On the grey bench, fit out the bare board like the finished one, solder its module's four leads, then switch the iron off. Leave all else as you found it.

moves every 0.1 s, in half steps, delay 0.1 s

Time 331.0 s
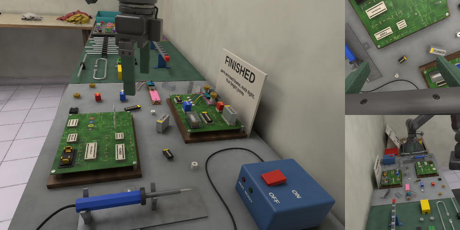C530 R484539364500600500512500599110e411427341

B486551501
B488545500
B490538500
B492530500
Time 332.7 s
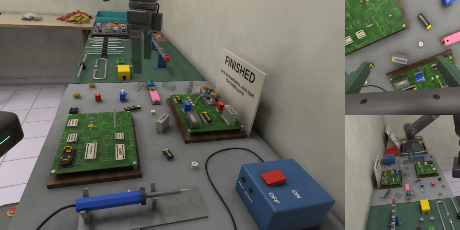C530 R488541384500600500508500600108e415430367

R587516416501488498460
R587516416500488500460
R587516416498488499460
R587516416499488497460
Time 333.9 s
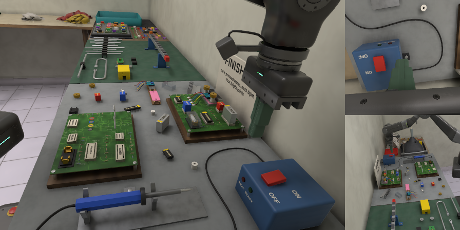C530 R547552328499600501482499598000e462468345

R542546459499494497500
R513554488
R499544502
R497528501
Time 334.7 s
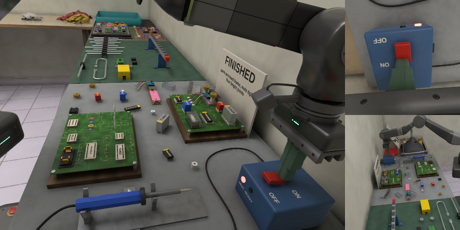C530 R555565321501600500478500598000e469479342

R461470538500496500500
R438472564500494500500
R421488580500492500536
R415500589500490500500
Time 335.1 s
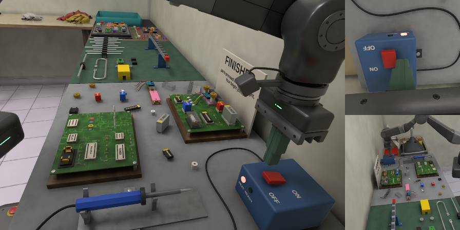C530 R543561333500600500474500596000e459464349

R415500589500490500500
R416500587500490500500
R414500586502490501500
R413500588501490503500
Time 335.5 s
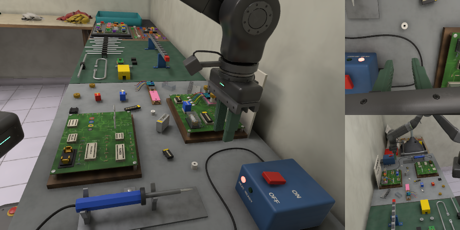C530 R527561351501600500467501594036e447450359

R415502589499490502500
R416502587500490500500
R416500587502490501500
R416500587502490501500
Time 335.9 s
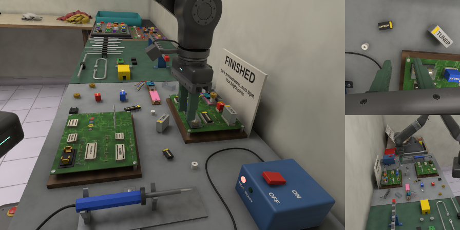C530 R508562371500600500460501592036e436442368

R416502587500490500500
R414502586500490500500
R414502586502490501500
R417506585502490501500
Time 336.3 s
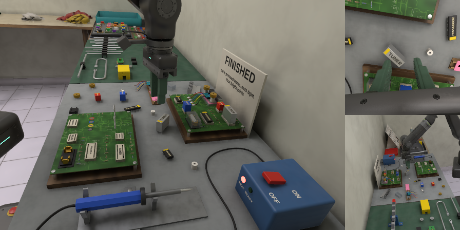C530 R490563390501600499453501588036e425438377

R422516579502490501500
R444540555
R469556531499496502500
R489540511
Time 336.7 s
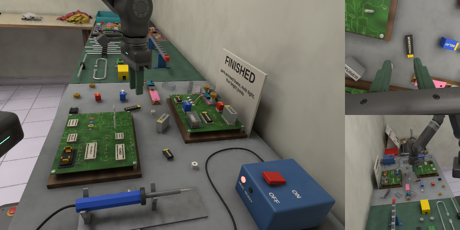C530 R475571406500600499447501585036e422439386

R497512501502500501500
hold
hold
hold
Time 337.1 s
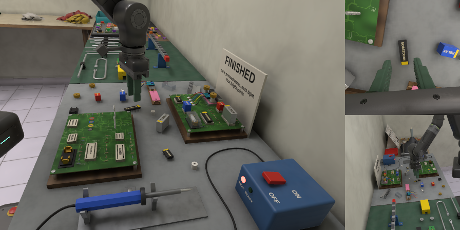C530 R475573406500600500447500585036e423440387

hold
R497498497
R497496497
hold
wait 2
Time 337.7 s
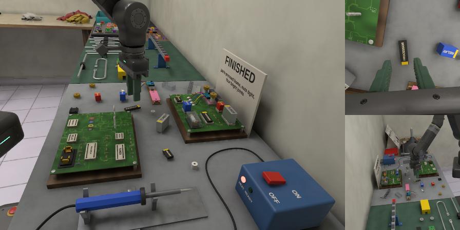C530 R475572406500600500447500585036e422440387

R494526498500498500500
R490552498501496498500
R492550499
R498534499
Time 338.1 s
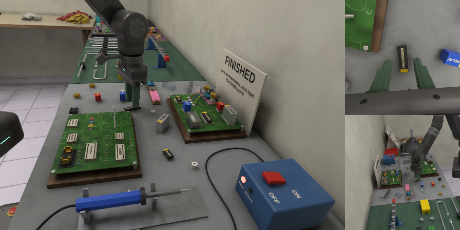C530 R473581406500600500446500584036e426444390

R498518499500500500500
hold
hold
R499498497500500500464
hold
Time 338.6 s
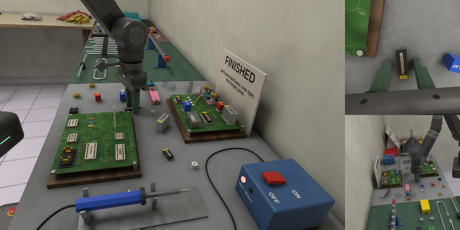C530 R473583406500600500446500584036e428445391

hold
hold
hold
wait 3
R498460499
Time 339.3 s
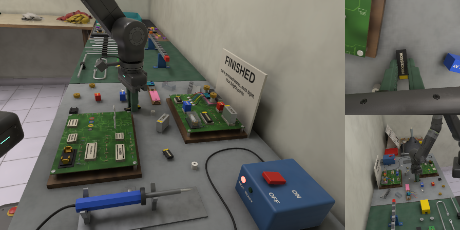C530 R474583406500600500446500584015e428445391

R498422495500498500500
R492402476500488500500
R489406451500474500500
R483440418500454500500
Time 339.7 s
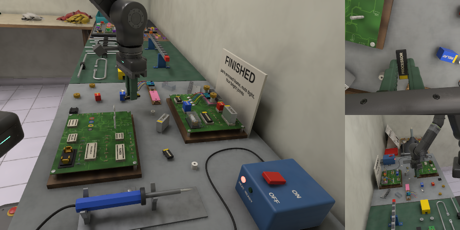C530 R473567403500600500440500580015e417434380

R479478391500438500500
R478498377498432499500
R476500376498432499500
R474500376498432499500
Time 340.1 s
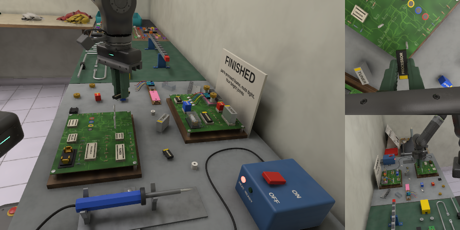C530 R468562379500600501411500545015e412429367

R476500376498432499500
R477504379498432499500
R478512386498436499500
R485536419498456499500
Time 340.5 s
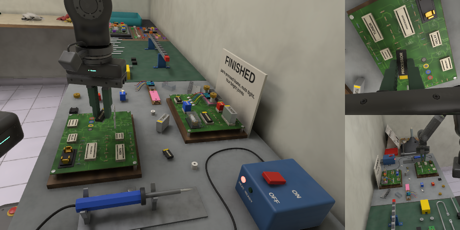C530 R462563349501600501401501489015e411427356

R491556458497476501500
R498542484
R500514496498496499500
hold
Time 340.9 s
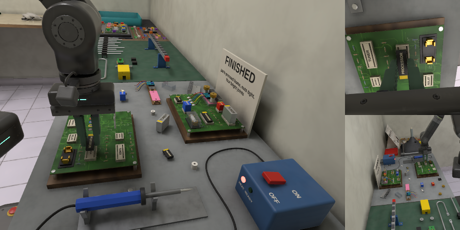C530 R461571344500600500402500478015e419430354

hold
R496514500
R493526502
R496520500
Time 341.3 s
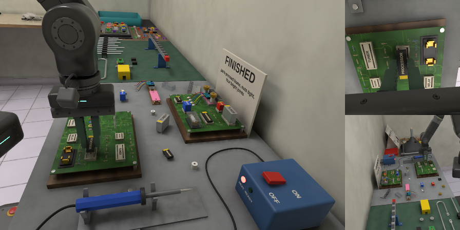C530 R460574344500600500403500478015e422432355

hold
hold
hold
R497498501500500500510
R497498501500500500508
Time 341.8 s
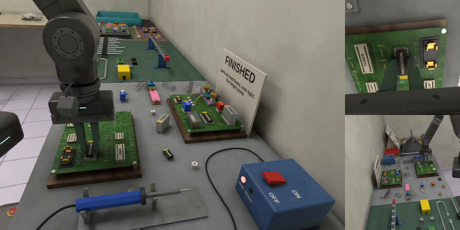C530 R460575344500600500403500478015e423432355

hold
R498500499
R498498499
R500494500
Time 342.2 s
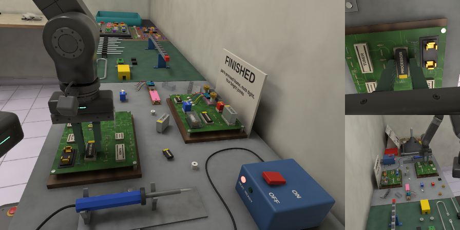C530 R460575344500600500403500478023e423432355

R500492500
hold
hold
R498500499
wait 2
R498502499
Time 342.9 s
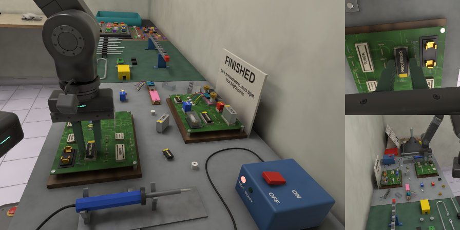C530 R460574344500600500403500478023e422432355

R498502499500500500477
hold
hold
hold
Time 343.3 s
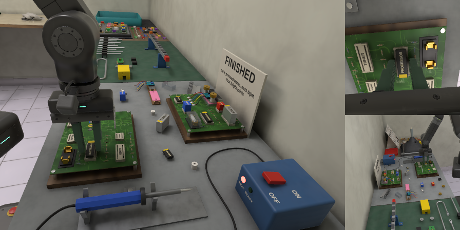C530 R460574344500600500403500478023e422432355

hold
hold
R498502499
R498510499
R498516499
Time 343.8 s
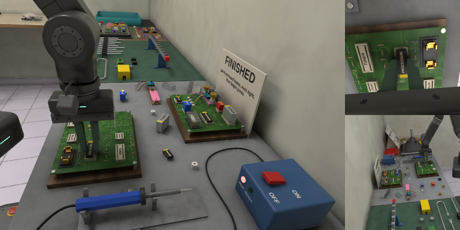C530 R460574344500600500403500478015e423432355

R498524499
R498526499
hold
hold
R498510499
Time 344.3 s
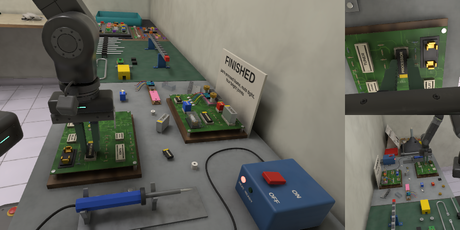C530 R460575344501600500403501478015e423432355

R498498499
R498496499
hold
hold
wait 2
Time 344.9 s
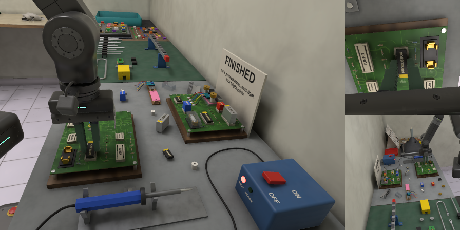C530 R460575344500600500403500478015e423432355

R498494499
hold
hold
R498494499500500500510
R498494499500500500508
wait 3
